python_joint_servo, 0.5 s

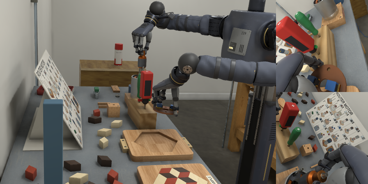R joints 87 58 -74 118 75 -72 35, 516 -183 262, 0 0 -100, 89 45 0, 15, tips 16 30 124, 23 60 125, 7 61 126, -10 43 56, -22 42 51. L joints 67 46 -69 86 99 -65 -45, 567 175 111, 0 0 -100, -24 97 0, 91, tips 14 6 124, 24 -100 126, 6 -99 126, -10 -43 56, -22 -42 51. Torso joints 748. Base. Camera 1147 1190 509, -40 -87 -28, -92 39 7
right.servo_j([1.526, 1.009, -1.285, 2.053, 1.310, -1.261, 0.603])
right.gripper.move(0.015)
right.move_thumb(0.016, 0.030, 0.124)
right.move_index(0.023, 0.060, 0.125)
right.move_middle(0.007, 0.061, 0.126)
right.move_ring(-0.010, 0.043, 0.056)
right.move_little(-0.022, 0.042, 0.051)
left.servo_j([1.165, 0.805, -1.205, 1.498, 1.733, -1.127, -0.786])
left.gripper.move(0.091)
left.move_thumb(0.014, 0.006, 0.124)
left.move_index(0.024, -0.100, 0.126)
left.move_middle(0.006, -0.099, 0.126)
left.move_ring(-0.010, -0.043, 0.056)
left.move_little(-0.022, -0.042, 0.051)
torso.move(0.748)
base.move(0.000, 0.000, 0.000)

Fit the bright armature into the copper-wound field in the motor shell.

right.servo_j([1.500, 1.018, -1.292, 2.065, 1.284, -1.238, 0.608])
right.gripper.move(0.001)
right.move_thumb(0.016, 0.051, 0.117)
right.move_index(0.022, 0.052, 0.122)
right.move_middle(0.006, 0.047, 0.120)
right.move_ring(-0.010, 0.042, 0.056)
left.servo_j([1.165, 0.807, -1.205, 1.501, 1.732, -1.127, -0.784])
left.gripper.move(0.076)
left.move_thumb(0.014, -0.006, 0.126)
left.move_index(0.024, -0.096, 0.127)
left.move_middle(0.006, -0.090, 0.126)
left.move_ring(-0.010, -0.042, 0.056)
left.move_little(-0.021, -0.041, 0.052)
